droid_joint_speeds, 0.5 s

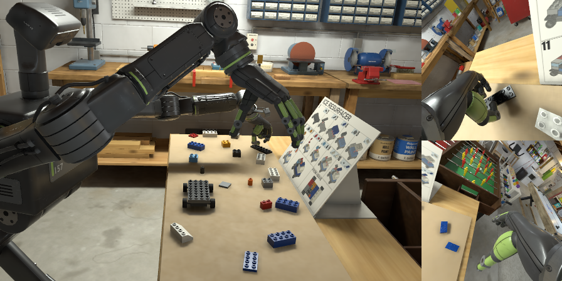R joints 113 18 -74 68 -107 96 -133, 584 -82 336, 0 0 -100, 100 0 0, 96, tips 15 -12 123, 21 106 124, 4 106 125, -13 107 122, -28 104 102. L joints 63 66 -46 49 48 -66 36, 512 709 35, 0 0 -100, -58 -82 0, 15, tips 17 -26 106, 17 -67 107, 6 -44 74, -10 -40 66, -22 -39 60. Torso joints 321. Base. Camera 640 -781 563, -21 92 -33, 97 24 5

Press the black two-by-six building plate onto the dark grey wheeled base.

[0.00, 0.00, 0.00, 0.00, 0.00, 0.00, 0.00, 0.00, 0.000, 0.000, 0.000, 0.000, 0.000, 0.000, 0.000, 0.000, 0.000, 0.000, 0.000, 0.000, 0.000, 0.000, 0.000, -0.10, 0.03, 0.02, 0.03, 0.09, 0.12, -0.11, 0.85, 0.000, 0.000, 0.000, 0.000, 0.000, 0.000, 0.000, 0.000, 0.000, 0.000, 0.000, 0.000, 0.000, 0.000, 0.000, 0.000, 0.000, 0.000, 0.000]
